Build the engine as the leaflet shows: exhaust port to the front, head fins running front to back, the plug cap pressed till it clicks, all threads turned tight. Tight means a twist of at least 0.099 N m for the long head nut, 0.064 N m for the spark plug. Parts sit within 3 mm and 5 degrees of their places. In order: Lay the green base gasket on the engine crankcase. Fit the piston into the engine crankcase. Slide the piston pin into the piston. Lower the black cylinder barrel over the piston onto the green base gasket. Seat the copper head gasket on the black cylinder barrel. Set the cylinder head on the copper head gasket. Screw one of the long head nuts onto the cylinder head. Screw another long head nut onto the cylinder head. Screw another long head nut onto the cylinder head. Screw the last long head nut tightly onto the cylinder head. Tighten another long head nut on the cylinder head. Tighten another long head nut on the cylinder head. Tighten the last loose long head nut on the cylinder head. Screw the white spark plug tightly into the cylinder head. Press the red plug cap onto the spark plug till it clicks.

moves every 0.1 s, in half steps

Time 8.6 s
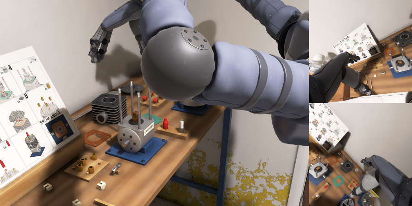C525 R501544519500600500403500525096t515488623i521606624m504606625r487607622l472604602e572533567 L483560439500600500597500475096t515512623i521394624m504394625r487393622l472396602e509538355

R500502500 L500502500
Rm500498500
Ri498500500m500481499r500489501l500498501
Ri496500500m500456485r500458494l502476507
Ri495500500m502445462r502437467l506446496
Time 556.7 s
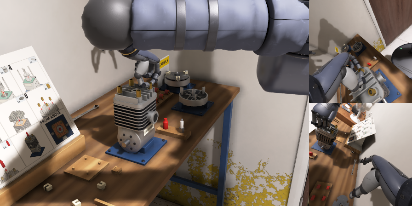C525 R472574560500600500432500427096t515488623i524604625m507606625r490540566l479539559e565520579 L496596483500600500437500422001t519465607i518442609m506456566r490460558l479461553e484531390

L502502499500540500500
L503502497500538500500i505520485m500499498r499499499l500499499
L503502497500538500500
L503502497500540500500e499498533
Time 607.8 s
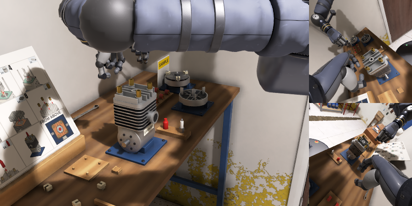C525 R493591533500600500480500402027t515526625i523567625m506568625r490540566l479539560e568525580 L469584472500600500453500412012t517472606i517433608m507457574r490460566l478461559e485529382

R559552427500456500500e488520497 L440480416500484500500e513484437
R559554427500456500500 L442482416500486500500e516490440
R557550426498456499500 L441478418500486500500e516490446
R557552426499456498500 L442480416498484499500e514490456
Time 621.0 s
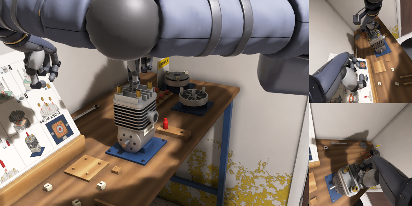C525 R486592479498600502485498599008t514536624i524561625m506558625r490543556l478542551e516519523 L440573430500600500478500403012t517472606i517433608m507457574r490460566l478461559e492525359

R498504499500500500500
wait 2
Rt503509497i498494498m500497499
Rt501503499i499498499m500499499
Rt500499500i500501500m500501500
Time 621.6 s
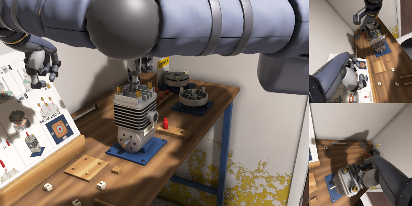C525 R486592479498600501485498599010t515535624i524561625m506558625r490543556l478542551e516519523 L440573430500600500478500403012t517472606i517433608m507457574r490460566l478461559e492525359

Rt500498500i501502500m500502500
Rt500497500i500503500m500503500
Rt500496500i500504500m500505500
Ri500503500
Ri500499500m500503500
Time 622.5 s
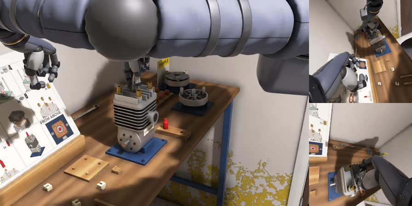C525 R486592478499600501452499588021t515529624i524564625m506565625r490542558l478540552e518516528 L439573430500600500478500403012t517472606i517433608m507457574r490460566l478461559e492525359

R501500502500386500500r500498506l501499506
R501502502500386500500i499501500r500499505e549472588
R501502502501386498500r500499505l501499504
R500502500501384498500t500499501r500500502l500500502e564488594
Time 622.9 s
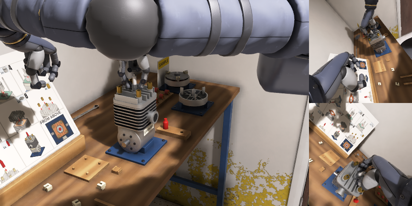C525 R486592479500600500402500522022t515529624i524566626m506566626r490540565l479539558e527511545 L439573430500600500478500403012t517472606i517433608m507457574r490460566l478461559e492525359

R500502500498386499500r500500501e564486579
R499502502498400499500
R499502502498414499500e535468524
R500502500498424499500e519442491
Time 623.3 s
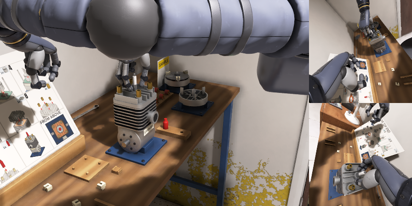C525 R487592479501600500414501449023t515528625i523566626m506566626r490540566l478539559e537508556 L440573430500600500478500403012t517472606i517433608m507457574r490460566l478461559e492525359

R496500499498440499500
R494500500499454502500e503474488
R496502501499458502500e504532522
R499502502500458500500e507572543
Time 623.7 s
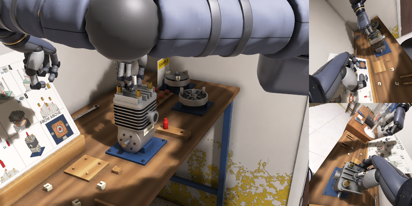C525 R486592479500600500440500420023t515528625i523566626m506566626r490540566l478539559e538504555 L440573429500600500478500403012t517472606i517433608m507457574r490460566l478461559e492525359

R501504502500458500500e505588543
R502502501500450500500e501600533
R501502498500434500500e495614519
R500502500500420500500e481610495
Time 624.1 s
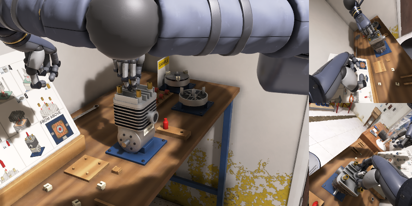C525 R486592479500600500475501403023t515528625i523566626m506566626r490540566l478539559e538526562 L440573430500600500478500403012t517472606i517433608m507457574r490460566l478461559e492525359

R498504501500408500500
R498502499500394500500
R499502498500386500500
R499502496500384500500e436502408
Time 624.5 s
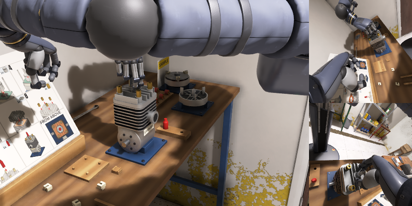C525 R486592479500600500548500412023t515528625i523566626m506566626r490540566l478539559e528539551 L439573430500600500478500403012t517472606i517433608m507457574r490460566l478461559e492525359

R501502496502384501500e442482406
R501502498501384502500e449474406
R500502500501384502500
R500500500503384503500e468468419
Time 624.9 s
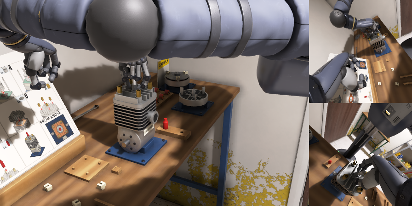C525 R486592479500600499598500479023t515528625i523566626m506565625r490540566l478539559e517537532 L439573430500600500478500403012t517472606i517433608m507457574r490460566l478461559e492525359

R499500502504418501500e482456443
R499500502504464501500
hold
hold
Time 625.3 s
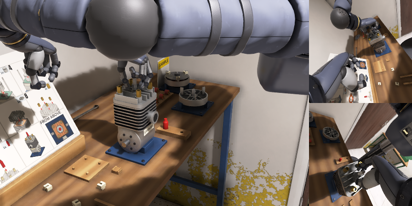C525 R486592478500600500599500516023t515528625i523566626m506565625r490540566l478539559e515532525 L440573430500600500478500403012t517472606i517433608m507457574r490460566l478461559e492525359

hold
hold
hold
R501502498
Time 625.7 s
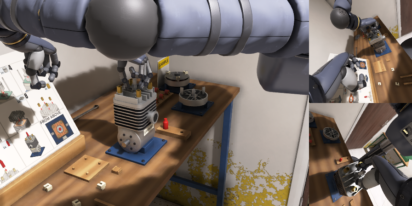C525 R486592479500600500599500516023t515528625i523566626m506565625r490540566l478539559e515532525 L439573430500600500478500403012t517472606i517433608m507457574r490460566l478461559e492525359

hold
hold
Rt500503500i500498500m500498500
Rt500506500i500494500m500495500
Rt500506500m500495500
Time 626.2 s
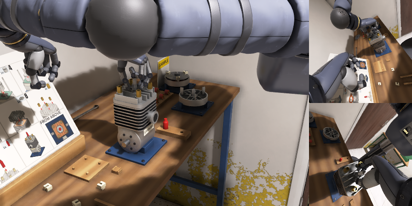C525 R486592479500600500599500516018t515530625i523564626m506563626r490540566l478539559e515532525 L439573430500600500478500403012t517472606i517433608m507457574r490460566l478461559e492525359

Rt500506500i500494500m500495500
Rt500506500i500499500m500495500
Rt500501499m500494499
Rt500506498i500496499m500498499
R500502500t501511497i499492498m500497498r500500498l500500498
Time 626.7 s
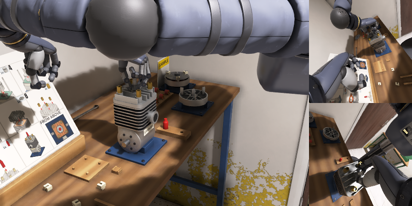C525 R486592478500600500599500516011t515533625i524560626m506559626r490540566l478539559e515532525 L440573430500600500478500403012t517472606i517433608m507457574r490460566l478461559e492525359

Rt501513496m500496497r500500497l501500497
R500502500500534500500r500500497
R500502500500580500500i499493498m500495498r500500497l501501497e514504549
R499502502500608500500r500500497 Le500502500
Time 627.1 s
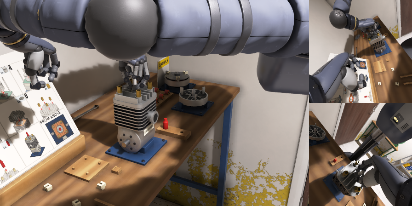C525 R485592479500600501597501477010t515535625i524560626m506559625r490540562l479540556e516533529 L439573430500600500478500403012t517472606i517433608m507457574r490460566l478461559e492525359

R501502502498614499500r500500497l500500498e536500588
R501502502498614499500t502513496i498492497m500495498r500500497l500500498
R502502501500614500500t503515495m500494497l500500498e555488596 Le499496502
R502502501499616502500t503516495i498492497m500493497r500501497l500501498
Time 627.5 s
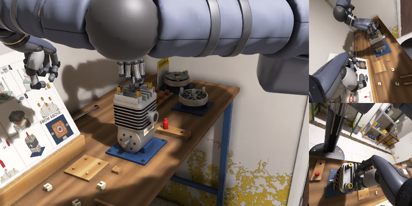C525 R485592479500600501547501412009t514534625i524559626m507558625r490540559l479540553e526533548 L439573430500600500478500403012t517472606i517433608m507457574r490460566l478461559e492525359

R502502501499616502500l500501498e562468579
R502502499500606500500
R502502499498594499500t504516495r499501499l500501499e540442536
R501502498498584501500e528416512
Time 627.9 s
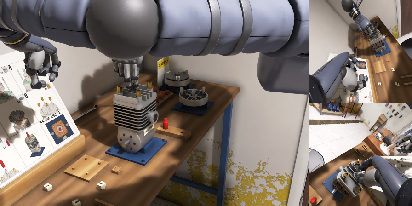C525 R486592479501600500473500404009t514534625i524559625m507558625r490541557l478541551e537525561 L440573430500600500478500403012t517472606i517433608m507457574r490460566l478461559e492525359

R501502498499568502500
R501502496502554501500m499494497r500502499
R501502496502548501500
R501502498500546500500e500450477
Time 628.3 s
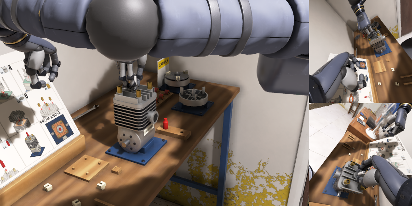C525 R486592479501600500437500423009t514534625i524558625m506558625r490543556l478542551e538507557 L439573430500600500478500403012t517472606i517433608m507457574r490460566l478461559e492525359

R503502497500546500500e501504502
R503502497502558501500e499552520
R501502498502572501500t506517495e490562514
R499502498502584501500
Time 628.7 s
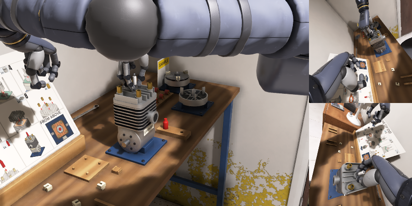C525 R486592479501600499409501459008t514535625i524559625m506558625r490543556l478542551e538514560 L439573430500600500478500403012t517472606i517433608m507457574r490460566l478461559e492525359

R499502496502598501500
R499502496501610502500e441506433
R497502495501614502500
R497502495502616501500e437506402
